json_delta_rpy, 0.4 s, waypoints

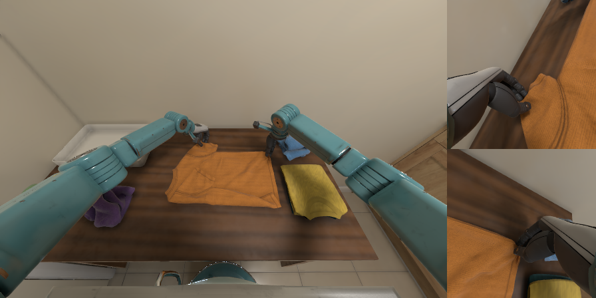R 575 -198 837, -34 16 -93, 84 -39 -38, 0, tips 16 43 123, 21 54 126, 3 50 123. L 664 102 815, 0 -1 -100, -85 53 0, 13, tips 15 -34 124, 21 -62 125, 4 -62 126. Base. Head 0 49. Camera 148 0 1353, 66 0 -75, 0 -100 0

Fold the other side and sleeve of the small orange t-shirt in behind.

{"right": {"position": {"x": 0.4, "y": 0.3, "z": -0.3}, "thumb": {"thumb_x": 3.7, "thumb_y": 31.7, "thumb_z": -17.6}, "index": {"index_x": -2.9, "index_y": -25.0, "index_z": -13.4}, "middle": {"middle_x": 1.2, "middle_y": -8.0, "middle_z": -4.7}}, "left": {"position": {"x": -1.4, "y": 2.0, "z": -3.8}, "rotation": {"roll": 0.2, "pitch": 0.2, "yaw": 0.0}, "grip": 0.00, "thumb": {"thumb_x": 3.5, "thumb_y": -27.5, "thumb_z": -10.7}, "index": {"index_x": -1.1, "index_y": 17.7, "index_z": -6.6}, "middle": {"middle_x": 0.6, "middle_y": 11.0, "middle_z": -4.1}}, "base": {"forward": -0.1, "left": 0.0, "turn_left": 0.0}, "head": {"pan": 0.1, "tilt": 0.0}}
